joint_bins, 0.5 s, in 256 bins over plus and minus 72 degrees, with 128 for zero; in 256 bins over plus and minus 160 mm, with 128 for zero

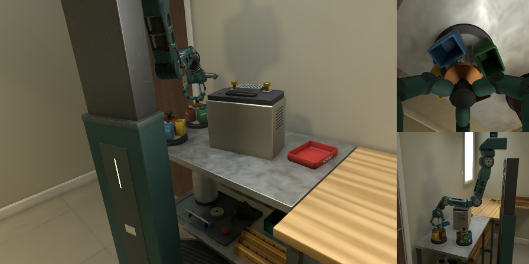R joints -19 8 93 -10 -63 -158, 475 127 127, -2 7 -100, -100 1 2, 26, tips 0 -21 135, 18 11 135, -19 11 135. Torso joints 841. Base. Camera -628 -611 470, 77 52 -36, 53 -84 -9

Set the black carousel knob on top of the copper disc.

128 128 128 128 128 128 68 128 120 129 136 132 130 119 132 130 128 128 128 128
